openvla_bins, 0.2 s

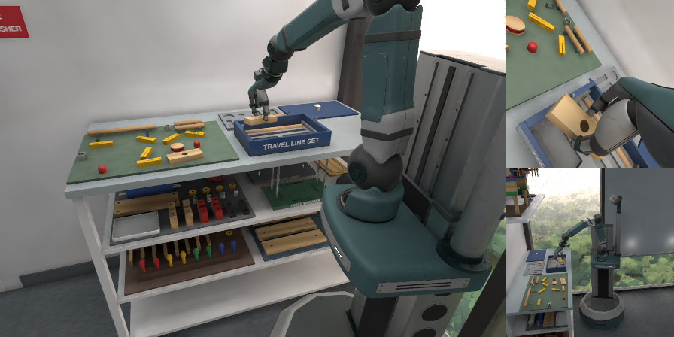R 26 -175 1020, 11 91 40, -57 -27 78, 23, tips 15 19 125, 15 70 125, 6 45 63. Base. Camera 460, 1 -87 -49

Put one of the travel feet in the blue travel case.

164 124 135 126 145 134 21 128 128 128 128 128 128 128 128 128 128 128 128
